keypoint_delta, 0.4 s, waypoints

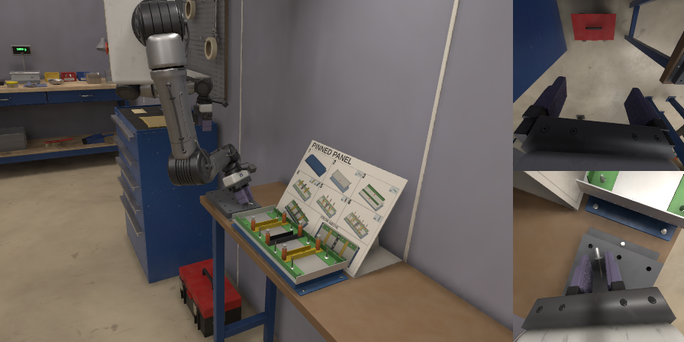R -20 580 1249, 45 85 -28, -52 0 -86, 23. L -222 415 1669, 0 100 0, 31 0 -95, 94. Base. Camera 625, 1 35 94, 100 -3 0

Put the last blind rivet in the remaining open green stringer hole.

R500501500488500480511500519 L500500500 B500500500
